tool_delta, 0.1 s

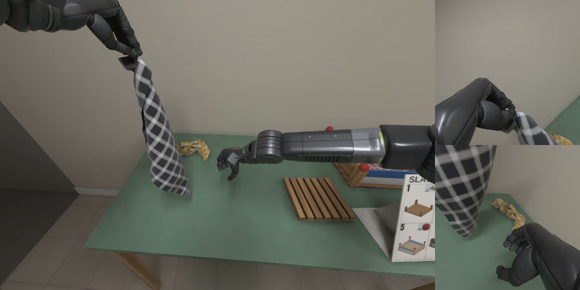R 30 437 395, -19 98 -2, -52 -9 85, 38, tips 15 20 124, 21 74 126, 4 74 125, -12 74 121, -27 76 109. L -187 56 406, 21 79 57, -29 61 -74, 0, tips 16 -43 123, 21 -53 126, 3 -45 124, -12 -47 121, -27 -48 109. Base. Head 5 38. Camera 636, 0 62 79, 100 0 0

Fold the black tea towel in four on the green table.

R503499495497506507502t500499500i500500500m500501500r500501500l500501500 L502495503502497496501t504469482i498524489m503508495r500500500l500499500 B500500500
